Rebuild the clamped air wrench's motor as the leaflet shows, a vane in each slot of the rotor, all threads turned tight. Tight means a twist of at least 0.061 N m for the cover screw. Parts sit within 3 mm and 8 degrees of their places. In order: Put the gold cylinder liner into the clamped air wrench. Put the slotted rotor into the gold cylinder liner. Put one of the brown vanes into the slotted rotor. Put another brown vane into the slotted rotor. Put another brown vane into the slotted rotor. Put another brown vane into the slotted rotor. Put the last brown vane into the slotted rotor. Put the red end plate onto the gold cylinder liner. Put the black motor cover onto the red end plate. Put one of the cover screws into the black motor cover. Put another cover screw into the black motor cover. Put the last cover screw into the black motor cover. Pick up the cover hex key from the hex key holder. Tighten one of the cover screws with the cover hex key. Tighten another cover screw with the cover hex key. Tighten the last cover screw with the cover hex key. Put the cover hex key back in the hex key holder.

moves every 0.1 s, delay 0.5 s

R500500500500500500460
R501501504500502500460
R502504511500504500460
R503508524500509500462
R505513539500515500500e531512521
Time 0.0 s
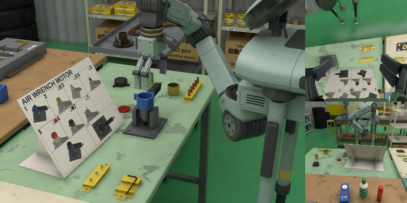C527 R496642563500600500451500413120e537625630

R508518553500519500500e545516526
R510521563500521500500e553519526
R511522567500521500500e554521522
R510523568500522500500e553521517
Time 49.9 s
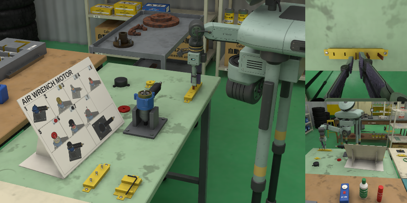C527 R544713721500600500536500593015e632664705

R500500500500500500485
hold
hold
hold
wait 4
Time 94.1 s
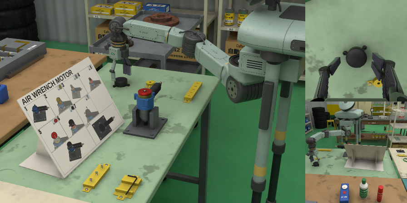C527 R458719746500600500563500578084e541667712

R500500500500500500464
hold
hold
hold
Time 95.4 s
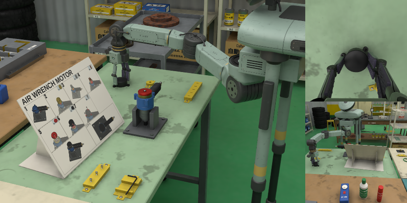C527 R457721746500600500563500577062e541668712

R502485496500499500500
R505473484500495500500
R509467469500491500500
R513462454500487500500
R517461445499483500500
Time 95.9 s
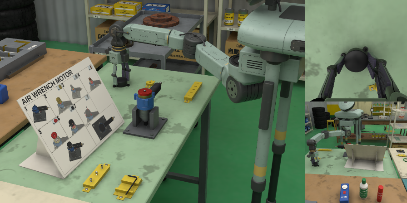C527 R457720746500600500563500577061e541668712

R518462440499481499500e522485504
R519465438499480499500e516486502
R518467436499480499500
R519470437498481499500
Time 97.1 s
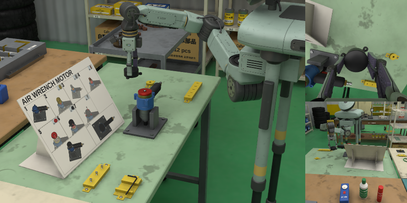C527 R475683687499600501506499600061e557648713

R513501456499486500500
R509508469499491499500
R504512484
R501513494
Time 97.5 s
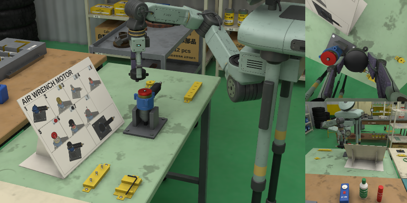C527 R483675660499600501479499598061e552642709

R500508499
hold
hold
hold
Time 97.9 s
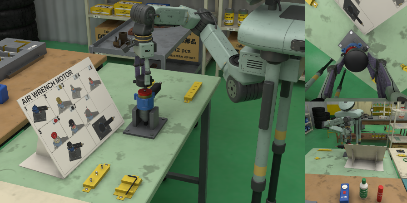C527 R488677643500600501462499593061e547641706

hold
hold
hold
R500503500
R500507500500499501500
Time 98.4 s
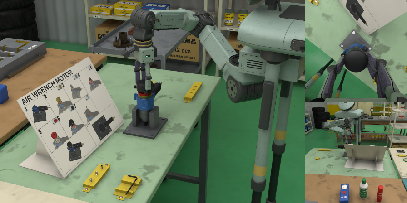C527 R488679643500600500463500593061e547643707

R500511500
R500513501
R501513500
R500511500
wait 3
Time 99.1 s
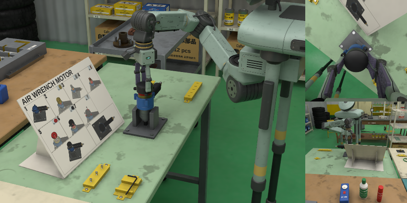C527 R488682643499600500462500592061e547644708

R500501500501500500510
R500501500501500500508
hold
hold
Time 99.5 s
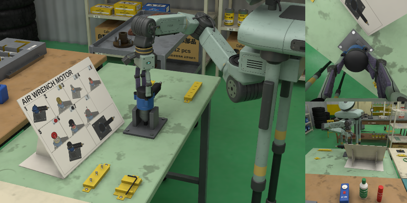C527 R488686643499600500462500592061e547646708

hold
hold
R501500500500500500478
hold
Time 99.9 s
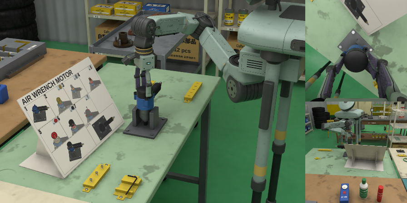C527 R488686643499600501462499592070e547645708

hold
hold
hold
hold
hold
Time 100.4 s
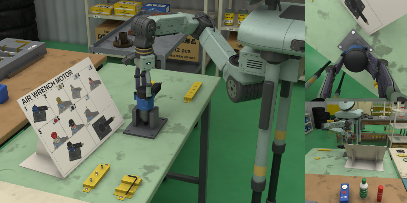C527 R488686643499600501462499592062e547645708

hold
hold
R500500500499501500500
hold
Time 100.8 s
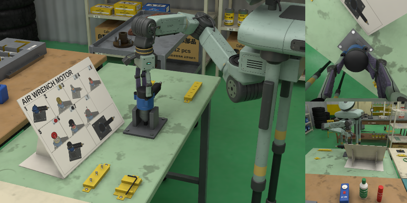C527 R488686643499600501462499592062e547645708

hold
hold
R500500500
hold
hold
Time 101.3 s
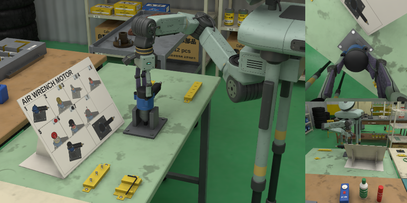C527 R488686643499600500463499593061e547645708

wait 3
R501500500
hold
hold
R500500500
hold
R500500500500501499510
R500500500500501500508
R500500500500500500500
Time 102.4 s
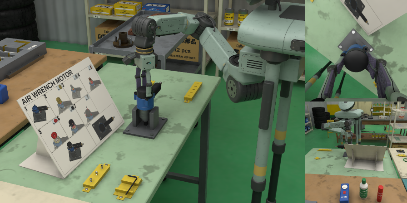C527 R488686643499600500463500593061e547646708

hold
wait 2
R500492500
R500483500
R500469500
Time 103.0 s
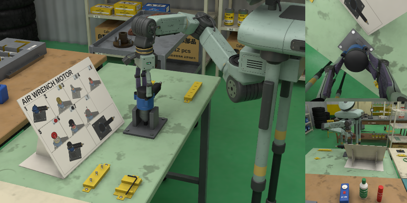C527 R488686643500600500463500593070e547645708

R500462500
R500465500
R500476500
R500488500
R500496500
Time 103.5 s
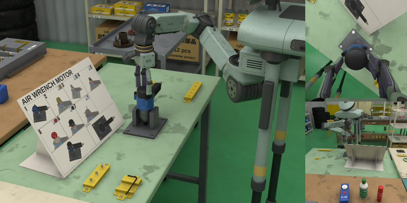C527 R488681643500600500463500593070e548642707

hold
hold
hold
B499502501
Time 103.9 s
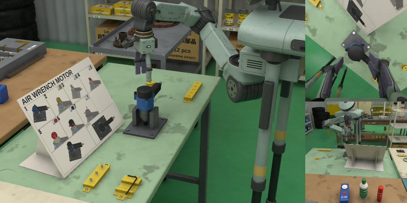C527 R488669643500600500463500593069e548638704

B497506502
B494512504
B491517506
R500500499 B489522509
B487527510
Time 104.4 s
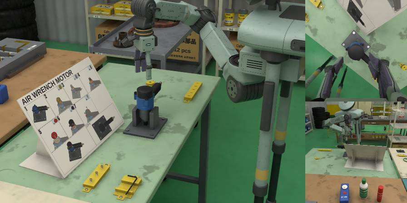C527 R488668643500600500463500593069e547638704

B484531511
B482535512
B481537514
B480540515
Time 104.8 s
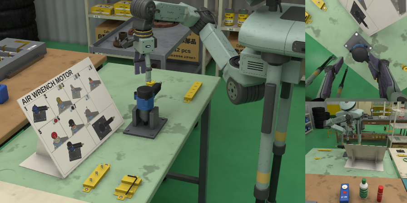C527 R488668635500600500462500592070e546638696

B479542516
B478544516
B477545516
B477545517
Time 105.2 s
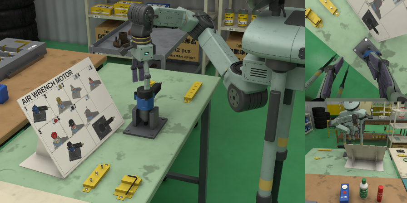C527 R486668613500600500458500591070e542638677

B476546517
B477545517
B477544516
B479542515
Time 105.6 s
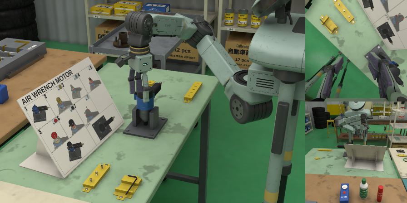C527 R485668590500600500455500589070e538638653

B480539514
B482537513
B483532512
B486528511
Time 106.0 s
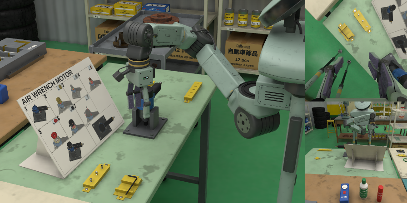C527 R486668559500600500450500587070e536637628

B488524509
B490520507
B492515505
B495510504
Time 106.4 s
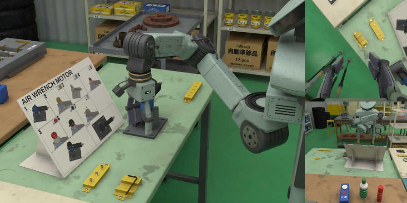C527 R487668536500600500447500585070e534637607

hold
hold
hold
hold
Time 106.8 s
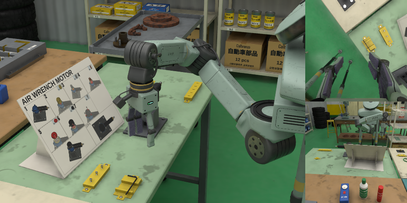C527 R489668523500600500445500583070e534637595

hold
R496503504500499500460
R491508510500498500460
R483515520500496500460
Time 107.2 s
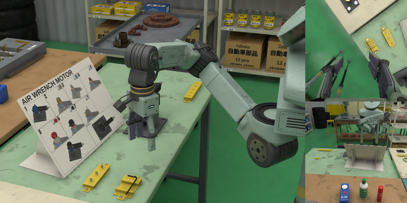C527 R489668522500600500445500583070e534638594

R476521529500494500460
R469528538500493500460
R464533544500492500500e504520513
R462535545500492500500e507513511
